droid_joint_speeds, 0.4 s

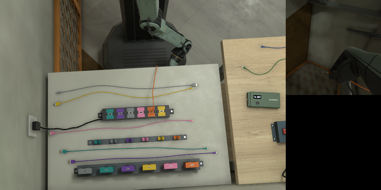R joints -81 -2 43 -59 -92 68, 288 47 518, 25 -89 -39, 96 27 0, 0, tips 19 47 148, 22 66 150, 8 54 76, -14 51 67. Torso joints 603. Base. Camera 718 -51 2269, -20 1 -98, 5 100 0

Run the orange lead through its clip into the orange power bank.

[0.00, 0.00, 0.00, 0.00, 0.00, 0.00, 0.88, -0.003, -0.077, 0.015, -0.010, 0.079, 0.015, 0.000, 0.000, 0.020, 0.000, -0.005, 0.024, 0.000, 0.000, 0.000, 0.000]
